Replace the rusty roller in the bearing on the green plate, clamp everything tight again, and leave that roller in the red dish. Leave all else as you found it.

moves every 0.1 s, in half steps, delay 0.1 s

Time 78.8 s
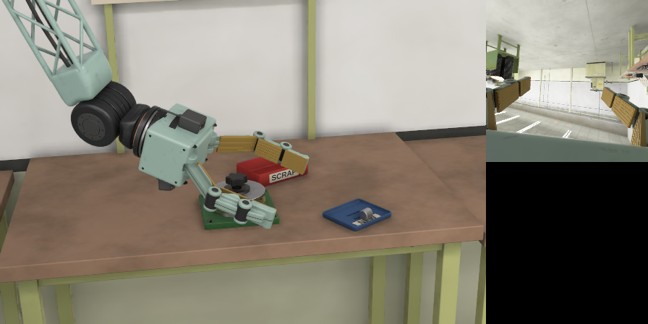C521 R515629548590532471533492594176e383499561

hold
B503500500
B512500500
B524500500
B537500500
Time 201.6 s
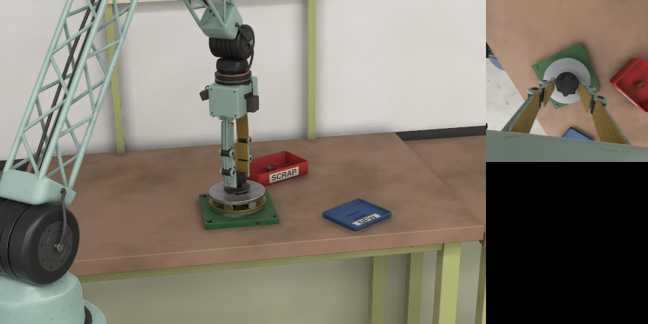C521 R489692727500600500535500594065e448526652

R500500500500416500500
R500500500500416500500
R500500500500418500500
R500500500500418500500
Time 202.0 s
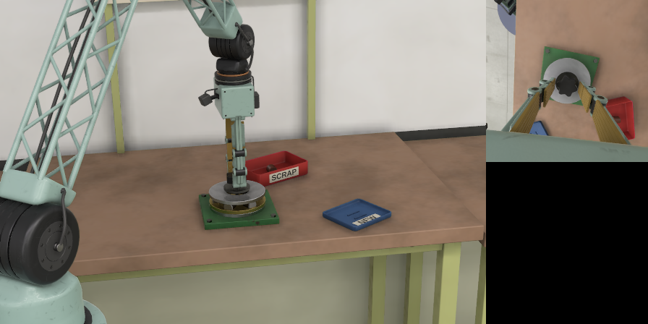C521 R489692727500600500473500596065e448526652

R500500500500422500500
R500500500500450500500
hold
hold
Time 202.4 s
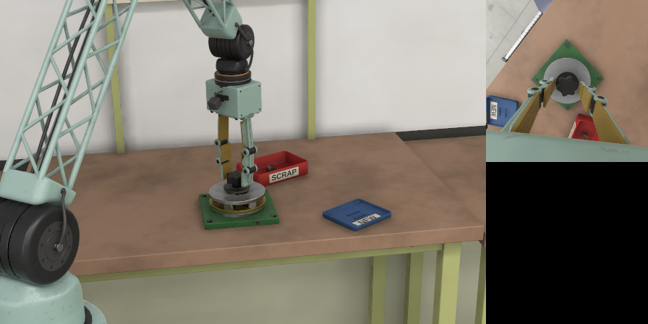C521 R489692727500600500429500571065e448526652

R500500500500502500484
hold
hold
hold
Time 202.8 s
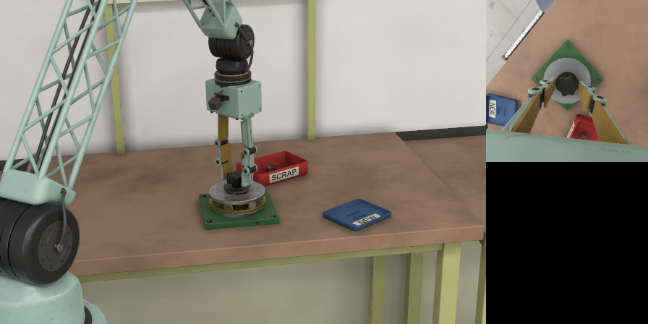C521 R489692727500600500429500570057e448526652

hold
hold
R500500500500506500495
R500500500500534500500
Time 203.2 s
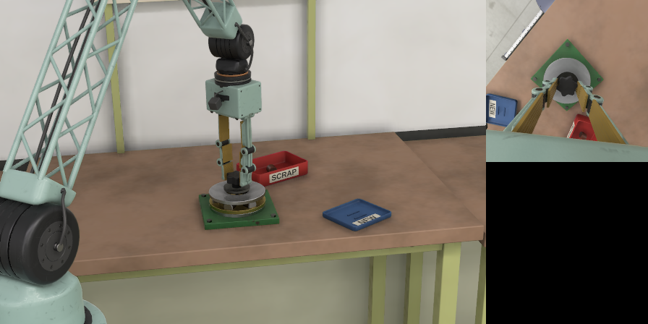C521 R489692727500600500429500571052e448526652

R500500500500564500500
R500500500500580500500
R500500500500584500500
R500500500500584500500
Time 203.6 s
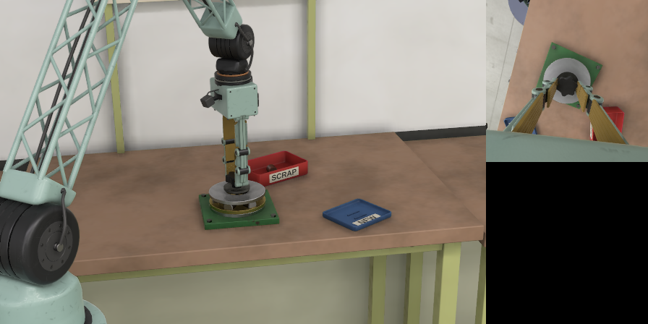C521 R489692727500600500468500595052e448526652

R500500500500584500500
R500500500500584500500
R500500500500584500500
R500500500500584500500
